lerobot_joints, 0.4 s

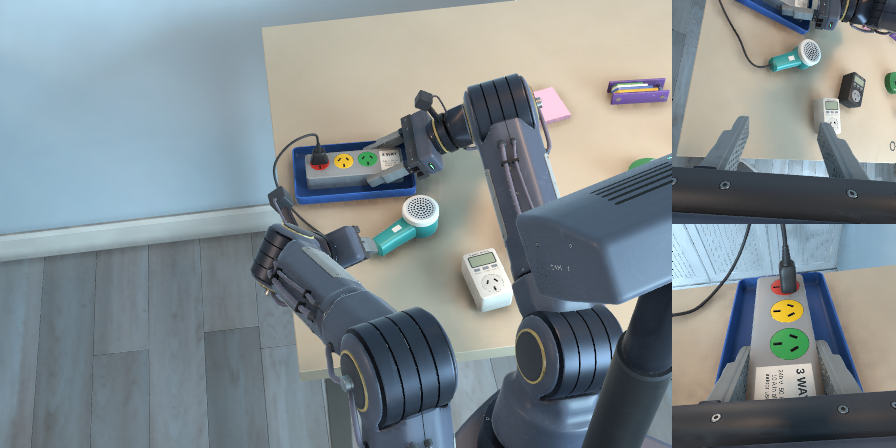R joints 43 57 -29 66 81 77 44, 518 -541 23, 74 48 -47, 55 -84 0, 58. L joints -64 47 -31 91 56 46 139, 395 -225 213, -1 -64 -77, -71 -54 45, 65. Torso joints 538. Camera -32 503 1373, 32 -53 -79, -88 -48 -4
{"right_j1.pos": 42.9, "right_j2.pos": 57.1, "right_j3.pos": -28.7, "right_j4.pos": 66.2, "right_j5.pos": 81.3, "right_j6.pos": 76.6, "right_j7.pos": 44.4, "right_grip.pos": 53, "left_j1.pos": -63.6, "left_j2.pos": 47.2, "left_j3.pos": -31.1, "left_j4.pos": 90.6, "left_j5.pos": 55.5, "left_j6.pos": 46.3, "left_j7.pos": 138.5, "left_grip.pos": 59, "t1.pos": 538.1}

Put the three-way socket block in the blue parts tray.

{"right_j1.pos": 42.9, "right_j2.pos": 57.2, "right_j3.pos": -28.7, "right_j4.pos": 66.1, "right_j5.pos": 81.2, "right_j6.pos": 76.6, "right_j7.pos": 44.6, "right_grip.pos": 66, "left_j1.pos": -63.6, "left_j2.pos": 47.2, "left_j3.pos": -31.1, "left_j4.pos": 90.6, "left_j5.pos": 55.5, "left_j6.pos": 46.3, "left_j7.pos": 138.5, "left_grip.pos": 59, "t1.pos": 538.0}
